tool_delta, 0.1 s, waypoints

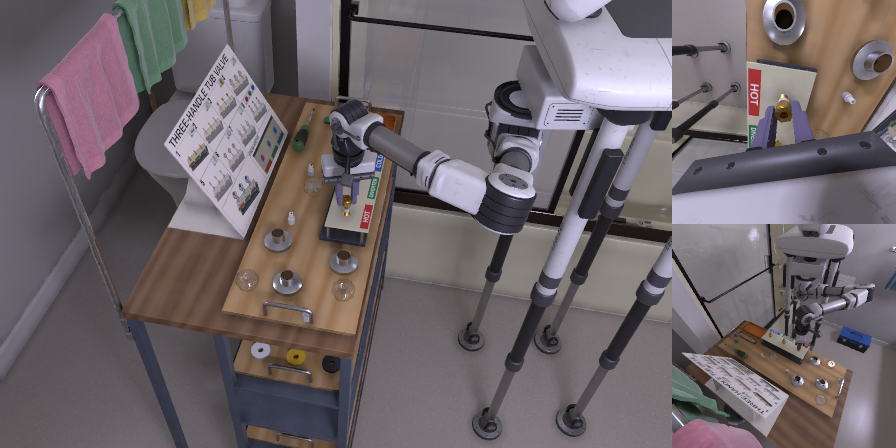R 40 979 1024, 0 100 0, -98 0 -18, 21. Camera 1096, 1 72 69, 100 -2 0

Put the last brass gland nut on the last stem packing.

R500500509500500502494
